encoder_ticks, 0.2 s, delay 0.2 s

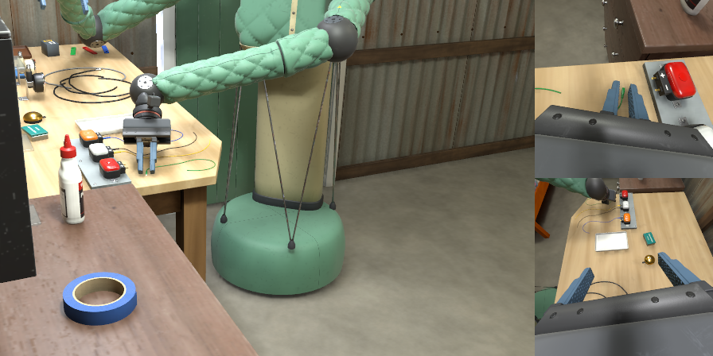R joints 0 56 30 124 -92 83 -28, 612 -520 280, 60 48 -63, 72 -67 18, 110. L joints 79 6 -98 66 -147 77 96, 1017 -96 15, 70 28 -65, 37 -93 0, 16. Torso joints 630. Camera 2383 536 668, -89 -22 -41, -26 96 5
2053,2691,2390,3462,1004,2987,1726,110,2948,2114,932,2800,372,2921,3138,16,630

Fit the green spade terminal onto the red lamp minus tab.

2053,2691,2390,3462,1004,2987,1726,110,2947,2114,932,2799,373,2920,3137,0,630
